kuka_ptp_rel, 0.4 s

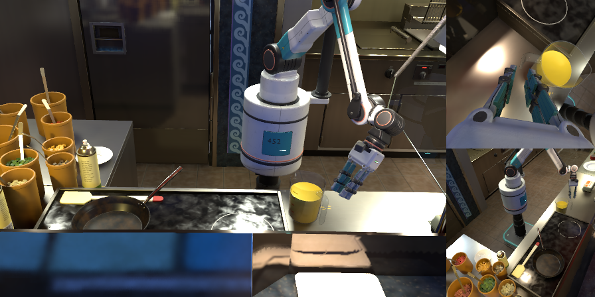R joints -27 44 148 -34 89 90, 626 147 88, 26 -50 -83, -89 -46 -1, 26. Torso joints 243. Camera 1717 -261 862, -87 2 -50, 0 100 3

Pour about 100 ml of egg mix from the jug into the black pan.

PTP_REL {A1 1.61, A2 2.92, A3 2.50, A4 0.03, A5 -0.90, A6 -1.34}
